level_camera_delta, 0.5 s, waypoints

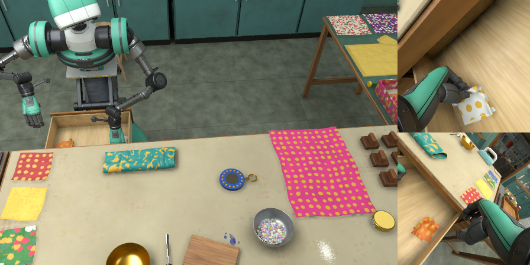R -758 1327 1241, 0 100 0, 36 0 -93, 32, tips 15 23 124, 21 70 126, 4 71 125, -13 72 122, -28 73 109. L -426 1546 1274, -4 94 35, -9 -35 93, 0, tips 15 -38 126, 22 -51 126, 4 -51 126, -12 -47 122, -28 -49 109. Base. Camera 2270, 1 75 66, 100 -1 0

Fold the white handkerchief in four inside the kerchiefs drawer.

R500500500500500500501t500500500i500500500m500500500r500500500l500500500 L501499493491500499524t501510499i499485499m500485499r500483499l499482500 B500500500
